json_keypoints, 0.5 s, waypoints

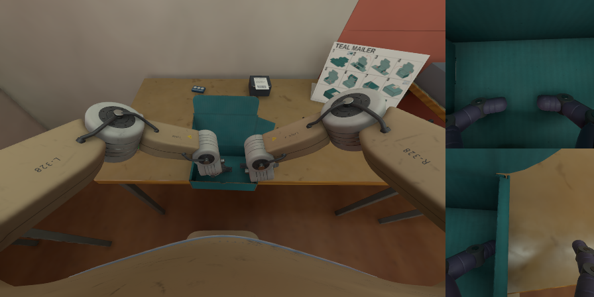R 425 -152 25, 52 -18 -83, -8 -98 17, 96, tips 0 -33 134, 0 79 144. L 414 31 -2, 38 -3 -92, -4 -100 2, 34, tips 0 28 126, 0 -22 125. Base. Head 0 55. Camera 88 0 633, 57 0 -82, 0 -100 0
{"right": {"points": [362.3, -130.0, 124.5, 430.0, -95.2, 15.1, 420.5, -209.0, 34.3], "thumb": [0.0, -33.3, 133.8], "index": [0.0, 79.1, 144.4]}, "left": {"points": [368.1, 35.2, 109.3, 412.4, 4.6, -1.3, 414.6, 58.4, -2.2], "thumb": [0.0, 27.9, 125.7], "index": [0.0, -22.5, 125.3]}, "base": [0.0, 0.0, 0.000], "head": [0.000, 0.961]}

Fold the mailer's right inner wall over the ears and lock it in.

{"right": {"points": [350.5, -122.5, 106.3, 436.4, -92.3, 12.1, 425.9, -195.7, 28.1], "thumb": [0.0, -23.5, 130.4], "index": [0.0, 79.2, 144.4]}, "left": {"points": [366.1, 38.2, 97.5, 409.7, 5.1, -13.7, 412.5, 67.3, -13.7], "thumb": [0.0, 30.1, 130.0], "index": [0.0, -28.1, 130.0]}, "base": [-0.6, 0.0, 0.000], "head": [0.006, 0.956]}
